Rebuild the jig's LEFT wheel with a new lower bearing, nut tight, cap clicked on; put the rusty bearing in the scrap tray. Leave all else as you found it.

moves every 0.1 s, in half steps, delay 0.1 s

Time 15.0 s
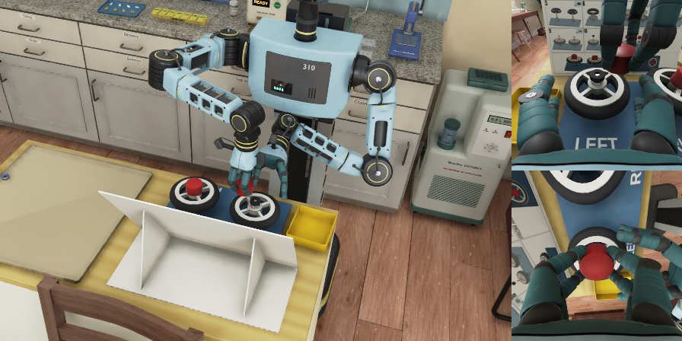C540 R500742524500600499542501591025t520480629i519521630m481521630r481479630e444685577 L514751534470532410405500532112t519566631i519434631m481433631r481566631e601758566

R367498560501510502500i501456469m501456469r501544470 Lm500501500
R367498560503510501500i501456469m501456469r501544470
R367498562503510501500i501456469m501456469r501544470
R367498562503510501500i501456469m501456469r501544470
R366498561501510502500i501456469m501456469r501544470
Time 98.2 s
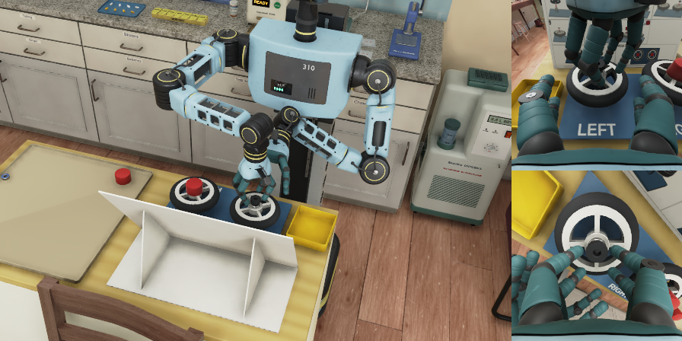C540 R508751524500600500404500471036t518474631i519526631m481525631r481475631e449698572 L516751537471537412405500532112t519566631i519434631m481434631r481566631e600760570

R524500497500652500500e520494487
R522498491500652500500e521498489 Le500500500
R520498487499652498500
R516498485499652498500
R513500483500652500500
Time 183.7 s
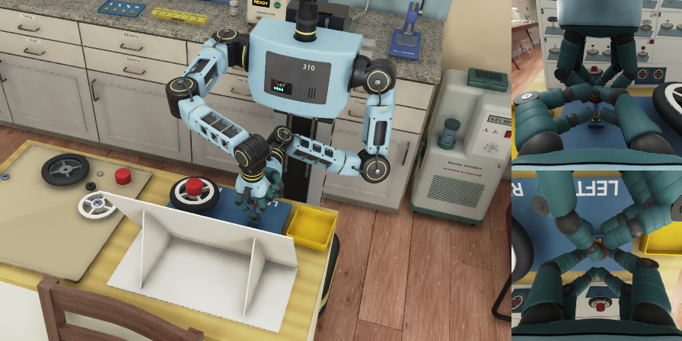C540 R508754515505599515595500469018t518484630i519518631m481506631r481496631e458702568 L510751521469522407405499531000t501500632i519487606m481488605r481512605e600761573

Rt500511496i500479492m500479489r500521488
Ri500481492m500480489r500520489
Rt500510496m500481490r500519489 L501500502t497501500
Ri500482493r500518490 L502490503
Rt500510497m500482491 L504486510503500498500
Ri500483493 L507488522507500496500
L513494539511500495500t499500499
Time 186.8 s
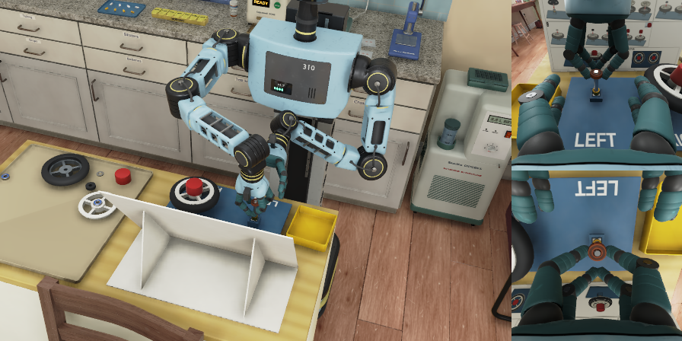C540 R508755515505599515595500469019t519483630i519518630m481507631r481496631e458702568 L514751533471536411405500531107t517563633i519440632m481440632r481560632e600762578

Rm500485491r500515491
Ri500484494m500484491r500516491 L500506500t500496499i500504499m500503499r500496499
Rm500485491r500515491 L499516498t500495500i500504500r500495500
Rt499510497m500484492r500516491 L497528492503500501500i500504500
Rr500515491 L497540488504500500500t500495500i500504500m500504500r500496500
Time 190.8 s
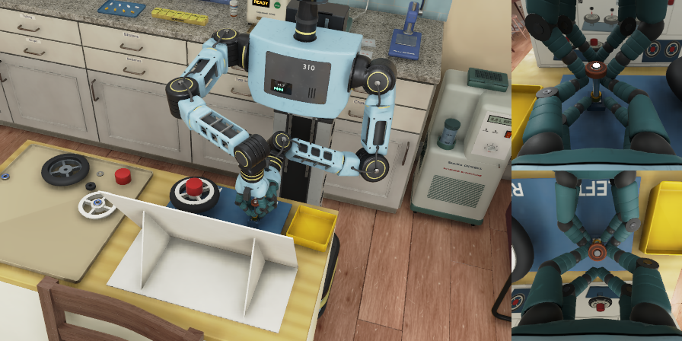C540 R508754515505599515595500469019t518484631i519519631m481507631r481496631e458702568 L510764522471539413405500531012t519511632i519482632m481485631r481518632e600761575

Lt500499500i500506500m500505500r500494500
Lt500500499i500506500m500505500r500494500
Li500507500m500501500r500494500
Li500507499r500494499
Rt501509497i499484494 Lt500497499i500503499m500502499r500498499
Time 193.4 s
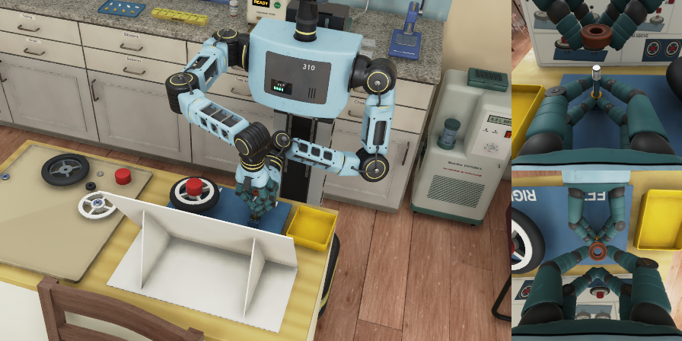C540 R508745515505599515595500469017t518485630i519518630m481506631r481497631e458698567 L510764522471540413405500531000t519507630i519492631m481492631r481508630e600761575

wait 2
Lt500484492i500525485m500526485r500475485
Lt501500500i500499500m500500501r500501500
R501498502 Lt500502500i500498500m500498500r500502500
Lt500504500i500496500m500495500r500505500
Lt499510499i500490499m500489499r500511500
L501500502t500511500i500489499m500488500r500513500
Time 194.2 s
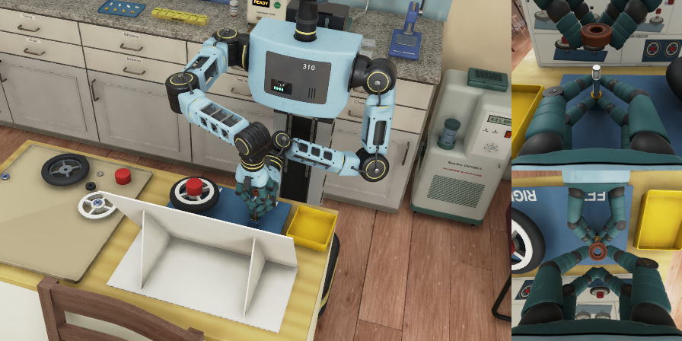C540 R508745515505599515595500469017t518485630i519518630m481506631r481497631e458698567 L510764522471539413405500531007t519511631i519488631m481488631r481510630e600761575

L503498512t500508500i500492500m500491500r500509500
L510494527i500497500m500497500r500504500
L519488545
L528482556t500499500m500501500
L543474542502500499500e531500511
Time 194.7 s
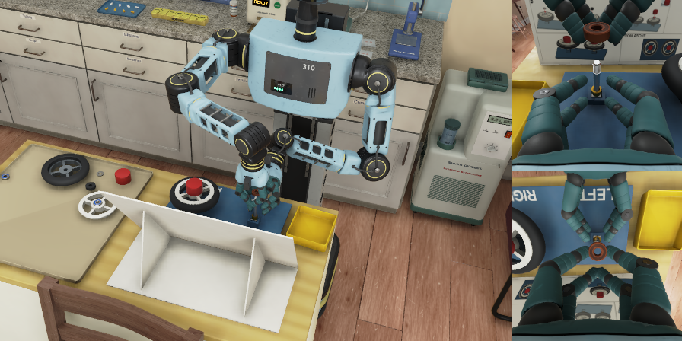C540 R508745515505599515595500469017t518485630i519518630m481506631r481497631e458698567 L512763526471539413405499531025t519521630i519479631m481479631r481520631e601762577

R502500503 L558464513503500498500e541496498
R508500502498494501500 L579456479505498497500e559488482
R517500504498484501500 L596450449508498497500e574480475
R527498505497472502500 L609458429508498497500e592468470
R536498505496464500500 L616468418506500498500e606456469
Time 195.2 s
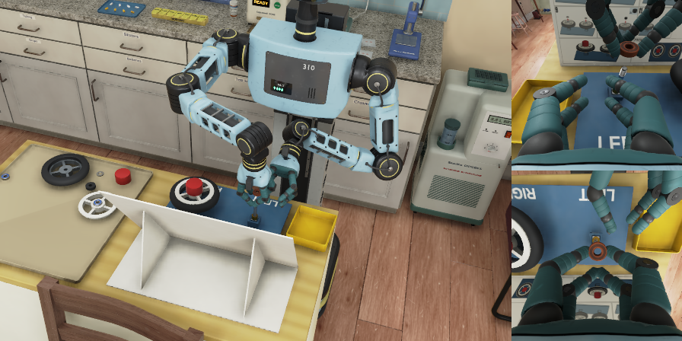C540 R509745515504599515596500473017t518485630i519518630m481506631r481497631e459698567 L525756525471542414405499531024t519520630i519479631m481480631r481520631e610760576

R542504507494456502500 L618480414505500497500e615446473
R548504508494452502500 L618486414508500497500e619434475
R549502507493450500500 L621484419511500495500e617420479
R549500507493450500500 L625480424517498494500e615406480
R549498507493448497500t500529483i499455466 L629474431522498491500e610388480
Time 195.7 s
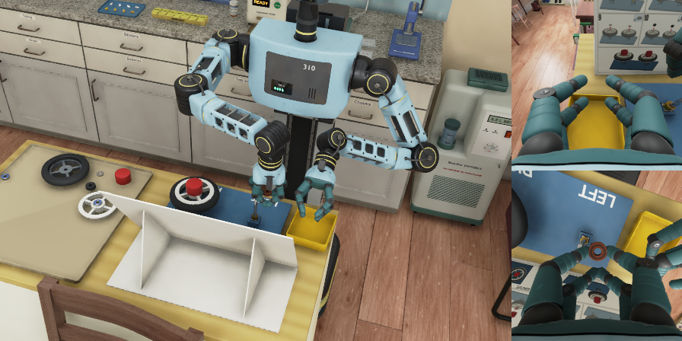C540 R518746516499599511600500504017t518485630i519518630m481506631r481497631e464697565 L549752508472549417405499532024t519520630i519479631m481480631r481520631e633749571

R548500508493448497500 L633468440529498489500
R549500510493448497500 L636462450533500489500
R548500508493450497500 L633458456535500488500
R548498508493450497500 L620456462533500489500
R546498509493450497500 L602460467530500491500
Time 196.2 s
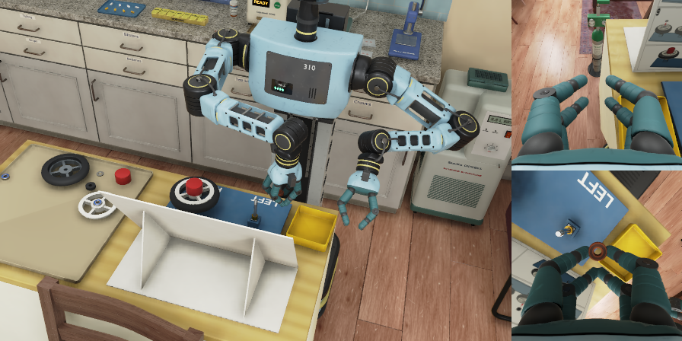C540 R528746517498600506592500538017t518485630i519518630m481506631r481497631e470696563 L577747496477567429405500531024t519520630i519479631m481480631r481520631e655723570

R546498509493448497500 L574468475522500493500
R546498509495448496500 L553476483516500495500
R548500508494448494500 L531486492
R548500508494450494500 L515492498
R548502508494450494500
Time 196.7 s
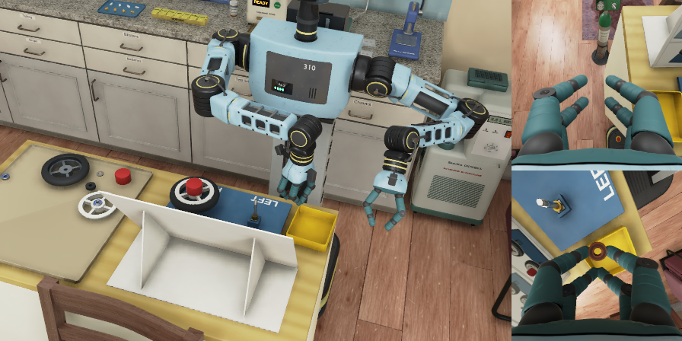C540 R537746518499600502573500568017t518485630i519518630m481506631r481497631e476696562 L589742492479576439405499532024t519520630i519479631m481480631r481520631e660714572

R546506506496450493500
R546514506496448493500
R545524507496450493500
R542542507497454495500
R535556506497460495500
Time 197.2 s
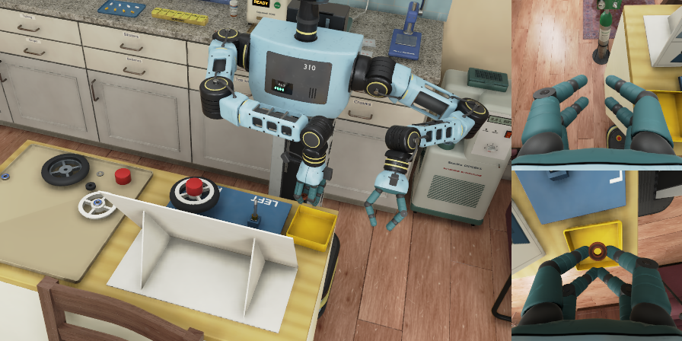C540 R547749519503600499546500589017t518485630i519518630m481506631r481497631e481697562 L590742492479576439405500531024t519520630i519479631m481480631r481520631e660713572

R525556506498472497500
R513548506
R505528504499494498500
hold
R499504503
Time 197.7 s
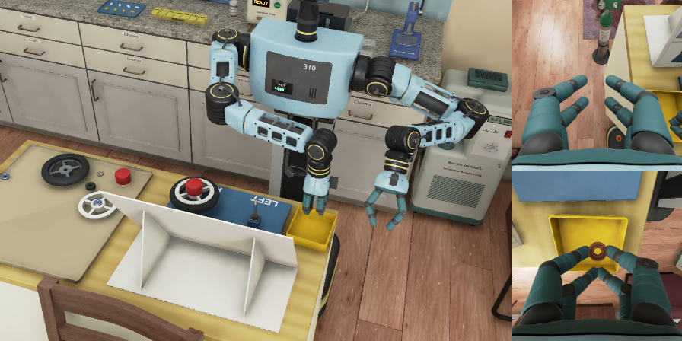C540 R551758519504600499531500595017t518485630i519518630m481506631r481497631e484702562 L590742492479576439405500531024t519520630i519479631m481480631r481520631e660713572

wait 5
R498498504 L498498504
hold
R497498502
R497498502
Rt500528484i499455465
hold
hold
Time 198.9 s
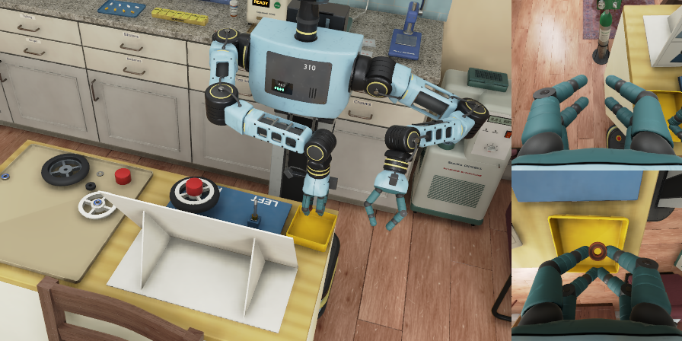C540 R551759519505600499531500595017t518485630i519518630m481506631r481497631e484702562 L590742492479576439405500531024t519520630i519479631m481480631r481520631e660713572

R496504498
R493514493500502500500
R491532486499504498500
R491548486
R494556490499504498500
R495556496
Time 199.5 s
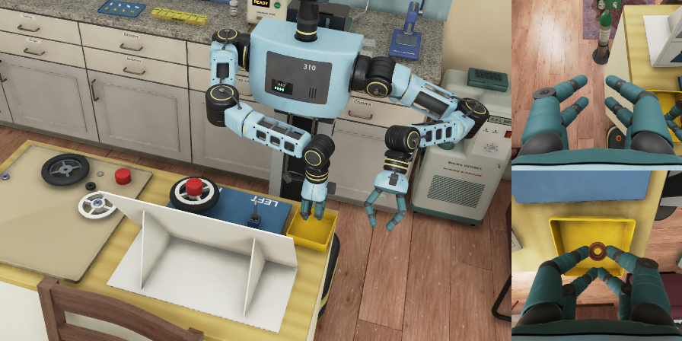C540 R550763517505600499533500595017t518485630i519518630m481506631r481497631e485704562 L590742492479576439405500531024t519520630i519479631m481480631r481520631e660713572

R498546501
R498532504
R498518504
hold
hold
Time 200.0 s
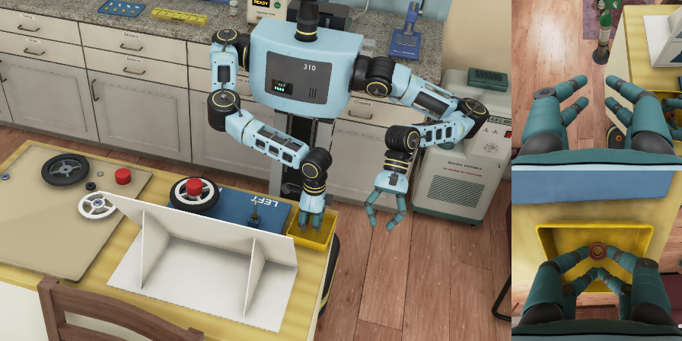C540 R550772516505600498534500594017t518485630i519518630m481506631r481497631e485708563 L590742492479576439405500531024t519520630i519479631m481480631r481520631e660713572

hold
hold
Rt500515494i499473487m500475485r500525484
Rt500499500i500499500m500499500r500499500
Rt500498500i500502500m500502500r500498500
Rt500497500i500504500m500504500r500496500
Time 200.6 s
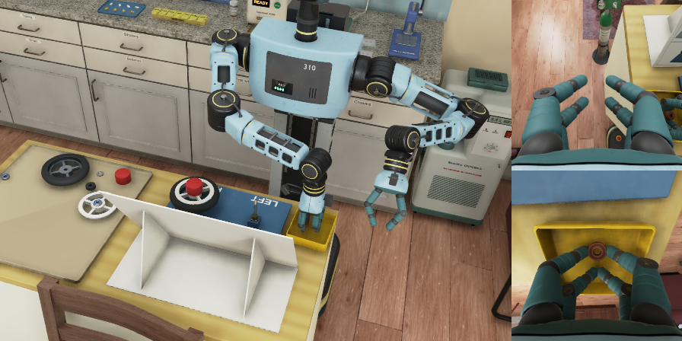C540 R550772516505600498534500594020t518483630i519519631m481507631r481495631e485708563 L590742492479576439405500531024t519520630i519479631m481480631r481520631e660713572

Rt500492500i500508500m500514500r500487500
Rt500490501i500509500m500514500r500484500
Rt500495501i500505500
Rt500501500i500498500
Rt500503500
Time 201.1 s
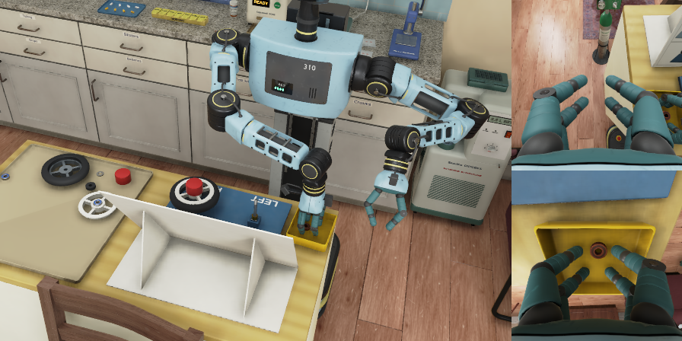C540 R550772516505600498534500594037t518474631i519527631m481521631r481480632e485708563 L590742492479576439405500531024t519520630i519479631m481480631r481520631e660713572

R498496501i500496500r500498500
R498488501m500501500
R499476503
R499454503
R499438503
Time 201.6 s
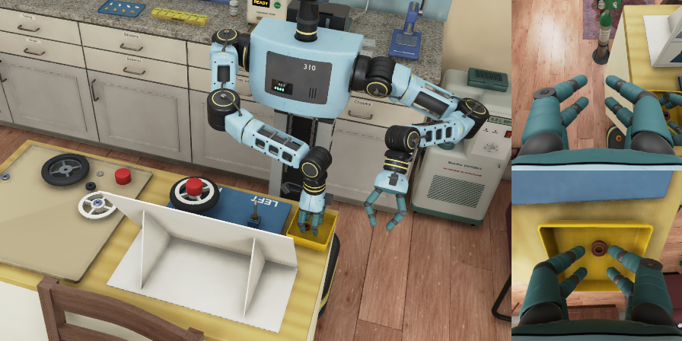C540 R550770516505600498534500594030t518477631i519523631m481523631r481477632e485707563 L590742492479576439405500531024t519520630i519479631m481480631r481520631e660713572

R499438503
R499448503
R498468504
hold
hold
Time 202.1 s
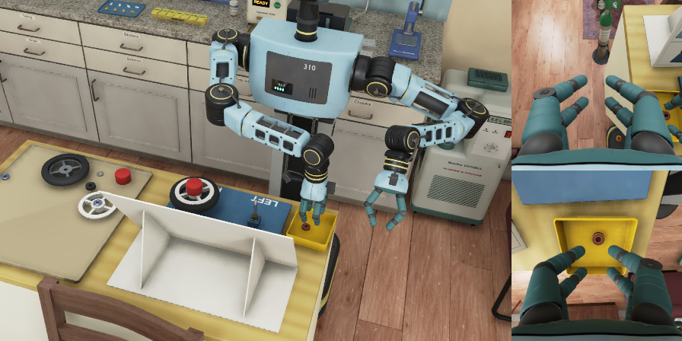C540 R550760516505600498534500594030t518477631i519523631m481523631r481477632e484703562 L590742492479576439405500531024t519520630i519479631m481480631r481520631e660713572

R499496503
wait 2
Rt500498501i500502501m500502500r500498500
Rt500488503i500512503m500513502r500487502
Rt500473503i500528503m500528503r500472503
Rt500465500i500537500m500537500r500463500
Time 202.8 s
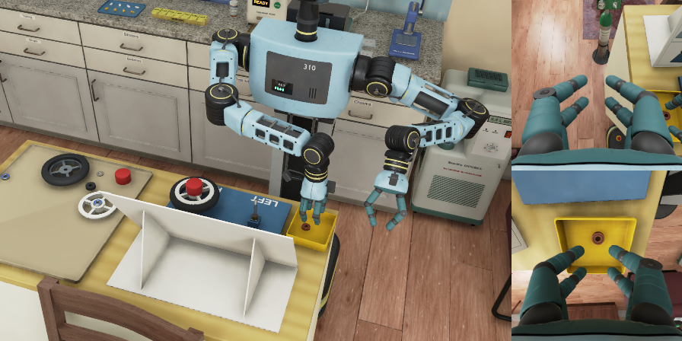C540 R550760516505600498534500594036t518473632i519526632m481526632r481474632e484702562 L590742492479576439405500531024t519520630i519479631m481480631r481520631e660713572

Rt500470497i500533497m500533497r500467497
Rt500482496
Rt500492498m500510498
Ri500504499r500496499
Rm500501500
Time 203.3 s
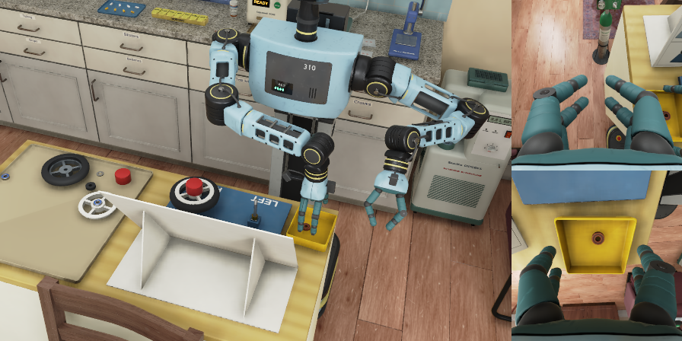C540 R550760516505600498534500594112t518435631i519565631m481565631r481435631e484702562 L590742492479576439405500531024t519520630i519479631m481480631r481520631e660713572

R497494502t500512500i500488500m500488500r500512500
R497482502
R484464505t500511500i500489500r500511500
R465444508501500502500t500510499i500490499m500490499r500510499
R435436513t500511497i500489499m500490499r500511499
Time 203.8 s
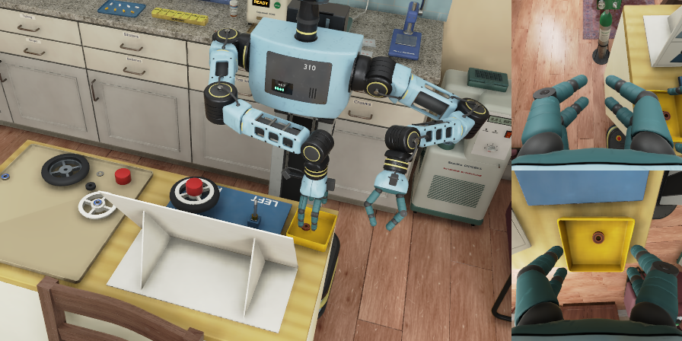C540 R549756517505600498534500594091t518447631i519554631m481554631r481446631e484701562 L590742492479576439405500531024t519520630i519479631m481480631r481520631e660713572

R403440514t500511493i500489495m500489496r500511495
R377454518501498502500t500515485i500487488m500488489r500513488
R360470522t500516484i500483483m500483483r500517483
R354482523t501513487i500486485m500485484r500515485
R351490523t500508491i500489488m500488487r500511488
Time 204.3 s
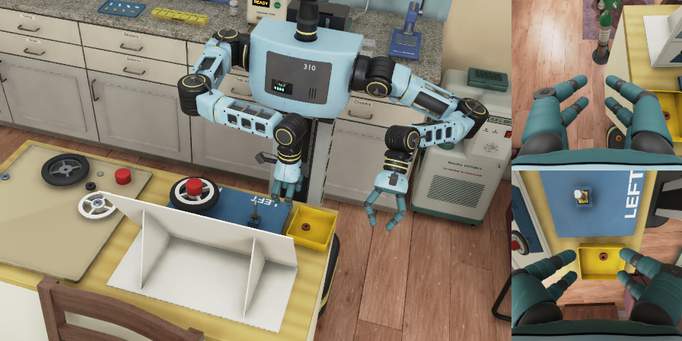C540 R528747519505600498533500594048t519469616i519534619m481535620r481466619e466697564 L590742492479576439405500532024t519520630i519479631m481480631r481520631e660713572

R351496523502500503500t500502497i500496495m500493492r500504495
R350498524t500502498i500498497m500497497r500502497
R350500524t500500499i500500499m500501500r500499500
R350500524t500505497i500493497m500494498r500507497
R350500524t500501499i500498498m500499499r500502498
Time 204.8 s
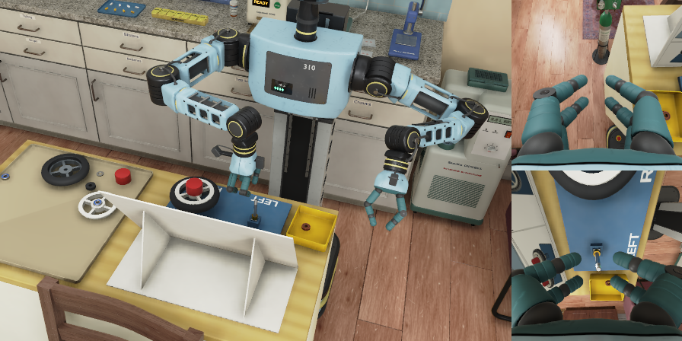C540 R499746523504600499533500594036t519475610i519527611m481526611r481473611e444697576 L590742492479576439405499532024t519520630i519479631m481480631r481520631e660714573

R351500523501498502500t500505498i500493496m500492496r500507496
R351500523t500498501i500501500m500501500r500499500
R352500524500498504500r500498500 L499498503
R352500524i500503501
R352500524
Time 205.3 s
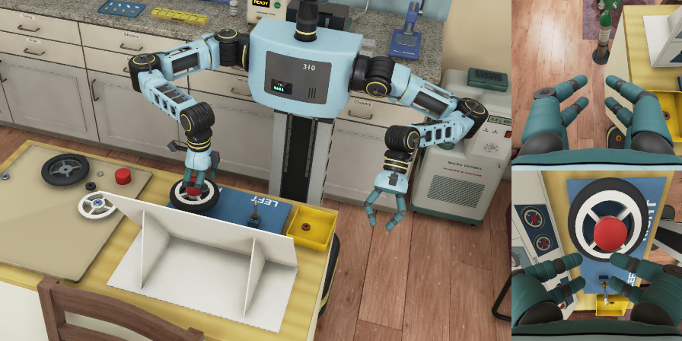C540 R470746527503600499532500595031t519476609i519523609m481523609r481476609e429697591 L590742492479576439405500532024t519520630i519479631m481480631r481520631e660714573

R351500523
R351500523m500501500
R353500522502500503500
R354500523
R354500523
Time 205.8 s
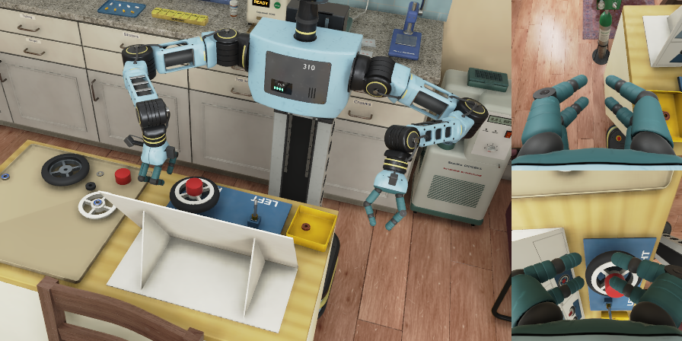C540 R440746531502600499532500595033t519475609i519524609m481525609r481475609e421697605 L589742492479576439405500531024t519520630i519479631m481480631r481520631e660714572

R354500523
R354500523499500503500
R354504523
R356512522
R357522521
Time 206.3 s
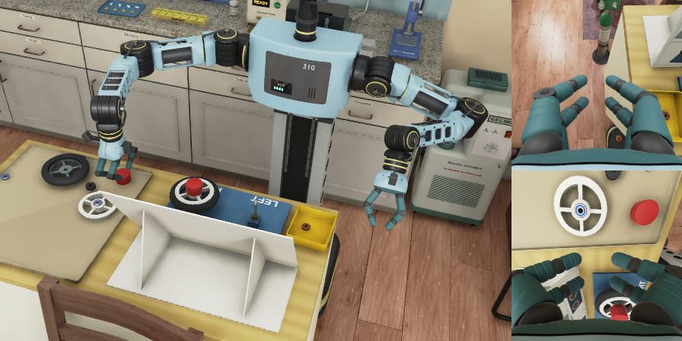C540 R411747535502600500532499595033t519475609i519525609m481525609r481475609e419697611 L589742492479576439405500531024t519520630i519479631m481480631r481520631e660713572

R372538519500500504500
R394554515
R425560512
R455554507
R479540504
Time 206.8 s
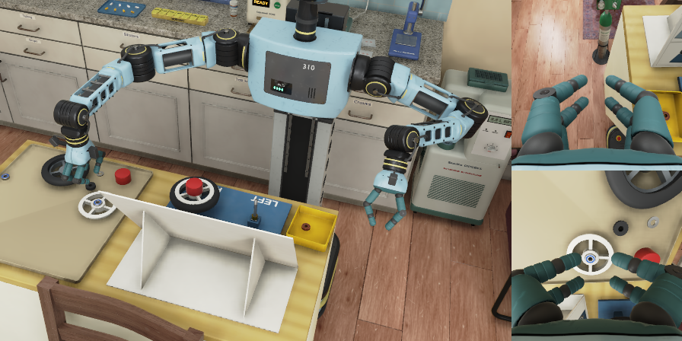C540 R389755538501600500531499595033t519475609i519525609m481525609r481475609e420699608 L589742492479576439405500531024t519520630i519479631m481480631r481520631e660713572

R494522502
hold
hold
hold
hold
hold
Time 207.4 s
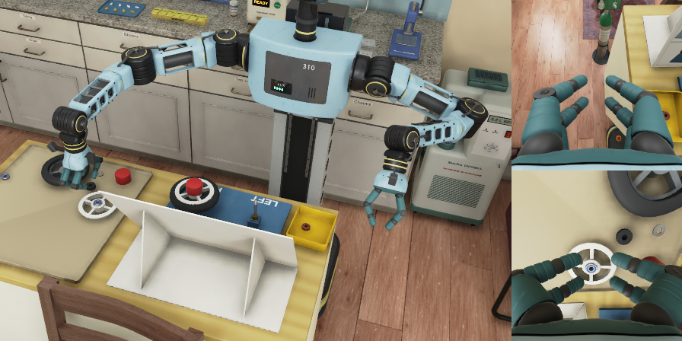C540 R387760538500600500531500595033t519475609i519525609m481525609r481475609e421701607 L589742492479576439405500531024t519520630i519479631m481480631r481520631e660713572

hold
R504500502
hold
hold
R503498501
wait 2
B500497500
B500489500
B500478500
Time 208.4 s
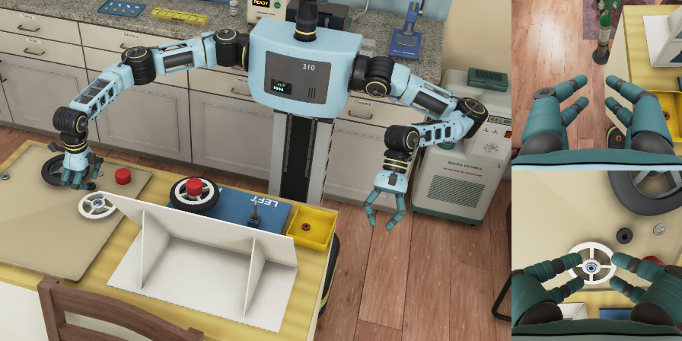C540 R387760538500600500532500595033t519475609i519525609m481525609r481475609e420701608 L589742492479576439405500531024t519520630i519479631m481480631r481520631e660713573

B500466500
B500456500
B500448500
B500442500
B500438499
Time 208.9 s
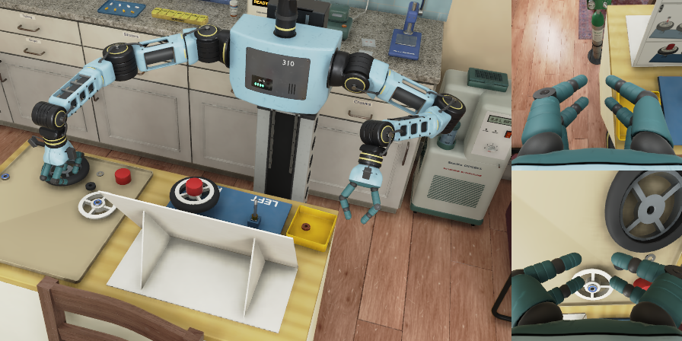C540 R369760544500600500531500595033t519475609i519525609m481525609r481475609e403701613 L571742498479576439405500532024t519520630i519479631m481480631r481520631e642713578

B500437499
B500438500
B500442500
B500447500
B500455500
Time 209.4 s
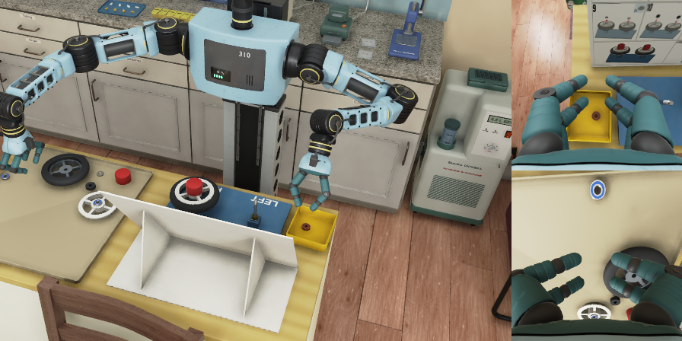C540 R338760554500600500532500595033t519475609i519525609m481525609r481475609e372701623 L540742508480576439405500532024t519520630i519479631m481480631r481520631e611713588

B500465500
B500476500
B500487500
hold
hold
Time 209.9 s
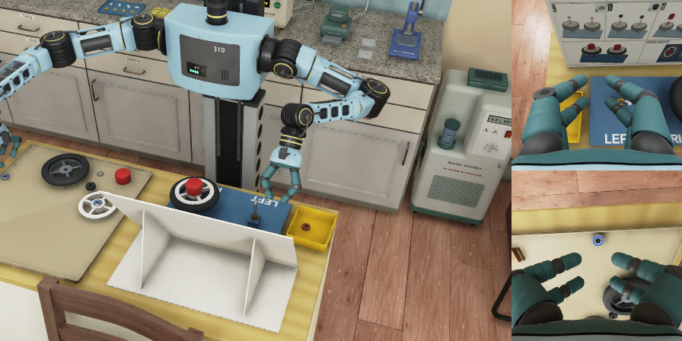C540 R322760560500600500532500595033t519475609i519525609m481525609r481475609e355701629 L524742513480576439405500531024t519520630i519479631m481480631r481520631e595714594

hold
hold
hold
hold
hold
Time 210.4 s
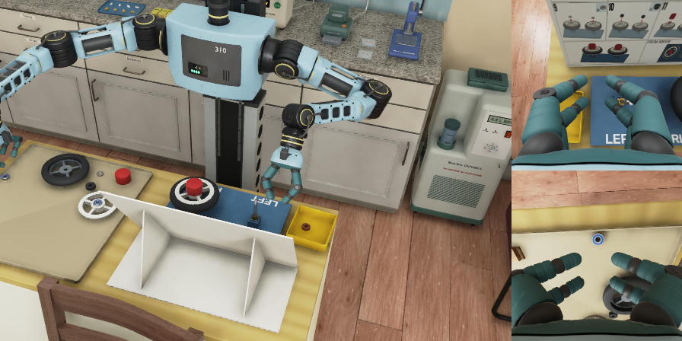C540 R322760559500600500532500595033t519475609i519525609m481525609r481475609e356701629 L524742513479576439405500532024t519520630i519479631m481480631r481520631e595713593

hold
R504508502
R504522502
R505544504
R505558504
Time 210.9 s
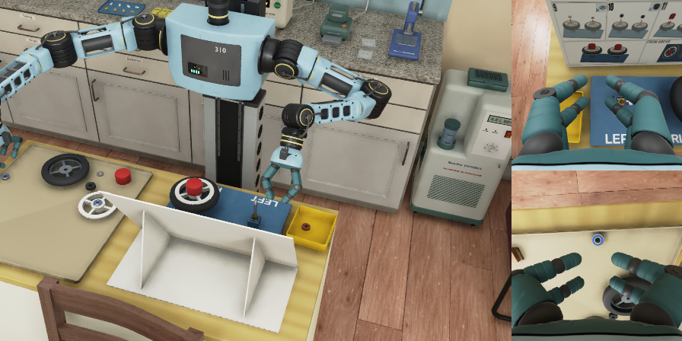C540 R323761560500600500532500595033t519475609i519525609m481525609r481475609e356701629 L524742513479576439405500532024t519520630i519479631m481480631r481520631e595713593

R507558503
R507548503
R505530504
R502514503
hold
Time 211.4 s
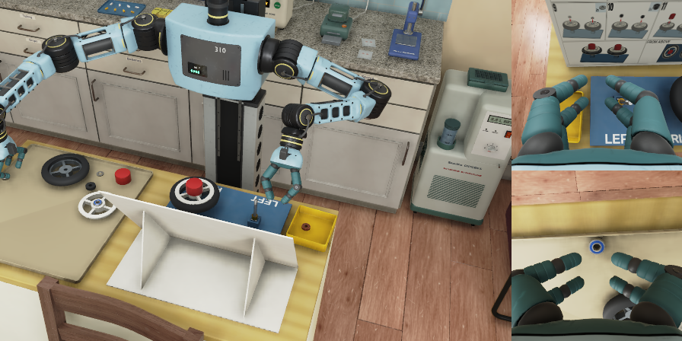C540 R323771560500600500532500595033t519475609i519525609m481525609r481475609e356705628 L524742513479576439405500532024t519520630i519479631m481480631r481520631e595713593

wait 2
R501500502
R501504502
R501508502
R501512502500498500500
R500514500
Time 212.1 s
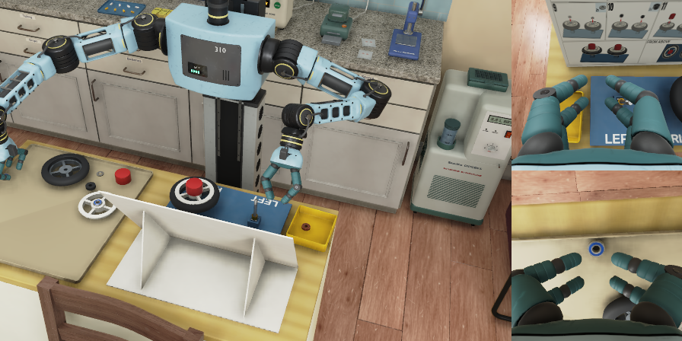C540 R323772560500600500532500595033t519475609i519525609m481525609r481475609e356705628 L524742513479576439405500532024t519520630i519479631m481480631r481520631e595713593

R501514502
R501514502
R501514502
R501514502
R501512502
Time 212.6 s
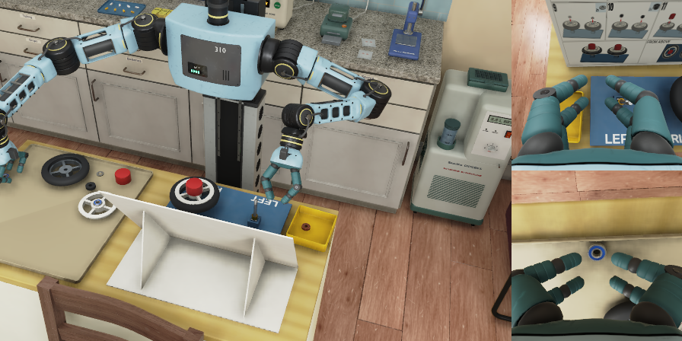C540 R323775560500600500531500595033t519475609i519525609m481525609r481475609e357706627 L524742513479576439405500532024t519520630i519479631m481480631r481520631e595713593

R501512502
R501512502
R501514502
R501514502
R501512502
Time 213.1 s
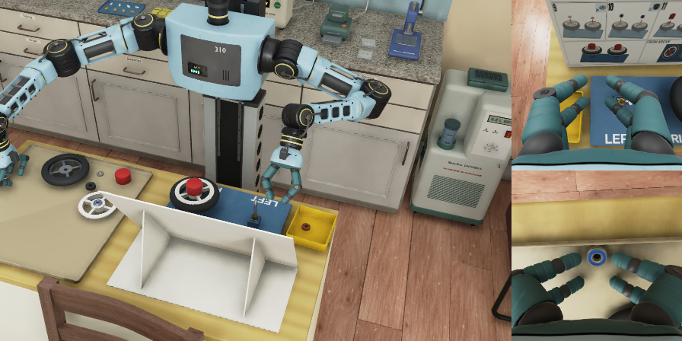C540 R323778560500600500531500595033t519475609i519525609m481525609r481475609e357708627 L524742513479576439405500532024t519520630i519479631m481480631r481520631e595713593

R501498502
hold
Rr500500501
Rt500500501
hold
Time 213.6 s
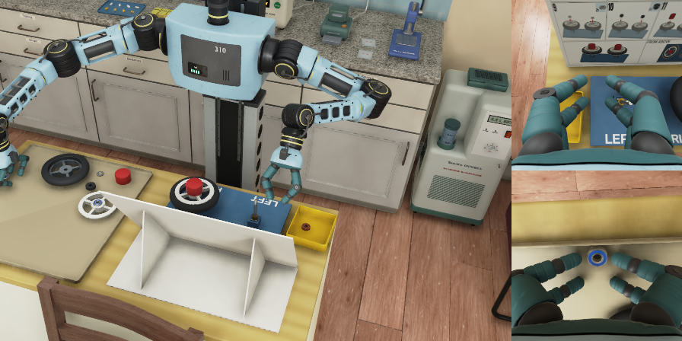C540 R323778560500600500531500595033t519475609i519525609m481525609r481475609e357708627 L524742513479576439405500532024t519520630i519479631m481480631r481520631e595713593

hold
R502496503t500505500i500495500m500495500r500505500
R502492503
Rt500506499i500495500r500506499
R501492502t500506500i500495500m500495500r500506500
Rt500505500i500495500m500495500r500505500
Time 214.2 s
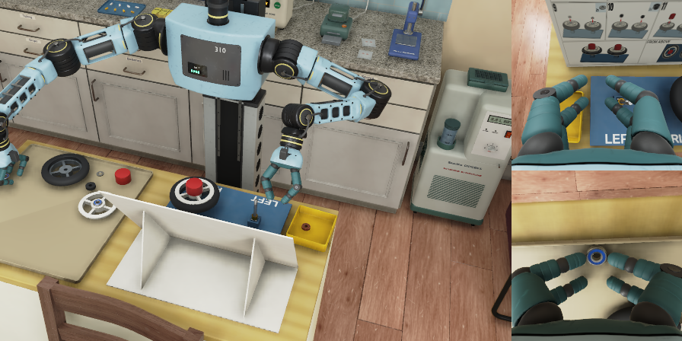C540 R323777560500600500531500595023t519481609i519520609m481520609r481480609e357707627 L524742513479576439405500532024t519520630i519479631m481480631r481520631e595713593

Rt500505500i500495500m500495500r500505500
Rt500505500i500495500m500495500r500505500
Rt500501500i500500501m500495500r500505500
Rt500499500i500501500m500495500r500505500
Rm500495500r500505500
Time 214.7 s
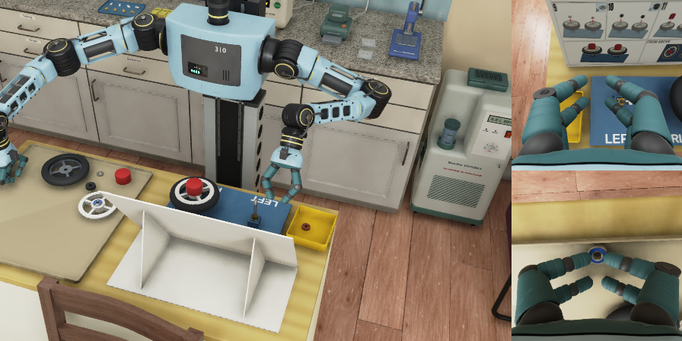C540 R323777560500600500531500595013t519486610i519516610m481513609r481488609e357707627 L524742513479576439405500532024t519520630i519479631m481480631r481520631e595713593

Rm500495500r500505500
Rm500495500r500505500
Rm500495500r500505500
Rt500501499i500499499m500499499r500501499
Rt500503498i500496498m500498497r500502497
Rt500504498i500495498m500497497r500503497
